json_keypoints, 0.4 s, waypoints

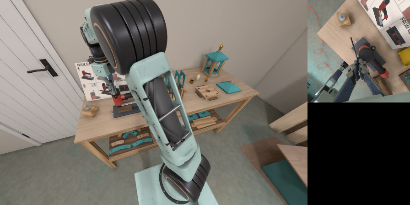R 515 202 225, -1 0 -100, 89 -46 -1, 3. Base. Camera -4 111 616, 66 -20 -72, -30 -96 0
{"arm": {"points": [516.3, 202.2, 344.7, 505.3, 207.5, 224.8, 525.7, 196.9, 224.7]}, "base": [0.0, 0.0, 0.000]}

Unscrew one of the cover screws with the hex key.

{"arm": {"points": [513.5, 201.2, 344.0, 504.7, 205.4, 224.0, 522.8, 197.0, 224.0]}, "base": [0.1, 0.2, 0.000]}
